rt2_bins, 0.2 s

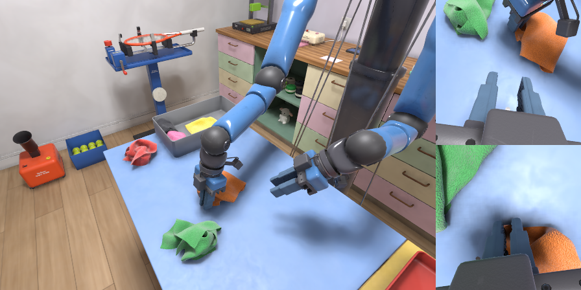R 635 -17 17, 21 2 -98, 6 -100 0, 10. L 497 127 133, 54 -52 -66, -69 -72 0, 28. Base. Camera 850 401 607, -42 -66 -62, -83 56 -3

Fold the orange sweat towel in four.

0 128 128 129 127 128 128 235 128 128 128 128 128 128 180 128 128 128
